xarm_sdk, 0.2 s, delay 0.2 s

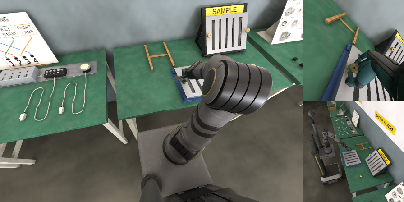R 427 -152 43, 0 0 -100, 97 -26 0, 12, tips 14 23 90, 14 57 91, 5 38 52. Base. Camera 5 144 602, 49 -11 -87, -22 -98 0
arm.set_servo_cartesian([427.5, -151.6, 42.5, -180.0, 0.0, 74.9])
arm.set_gripper_position(128)
arm.move_thumb(14.3, 22.7, 90.1)
arm.move_index(14.3, 57.0, 91.3)
arm.move_middle(5.4, 37.8, 52.5)
base.move(0.0, 0.0, 0.0)

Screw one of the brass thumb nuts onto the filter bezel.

arm.set_servo_cartesian([427.2, -150.2, 42.3, -180.1, -0.1, 59.2])
arm.set_gripper_position(0)
arm.move_thumb(14.5, 27.2, 88.4)
arm.move_index(15.4, 49.4, 88.4)
arm.move_middle(5.4, 37.3, 53.1)
base.move(-0.1, 0.0, 0.0)
